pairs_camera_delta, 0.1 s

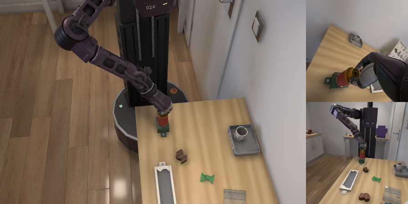R 39 33 1233, 1 58 81, 91 33 -24, 12, tips 13 22 104, 13 57 105, 6 36 58, -8 33 52, -18 33 47. Base. Camera 1146, -1 -58 -81

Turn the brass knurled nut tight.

position x=+0 y=-1 z=+1 rotation rx=+0.3 ry=+10.5 rz=+14.6 grip=-12 thumb thumb_x=+2 thumb_y=+21 thumb_z=-7 index index_x=+3 index_y=-20 index_z=-7 middle middle_x=+0 middle_y=+0 middle_z=-3 ring ring_x=+0 ring_y=+0 ring_z=-1 little little_x=+1 little_y=+0 little_z=-2 | base forward=+0 left=+0 turn_left=+0.0
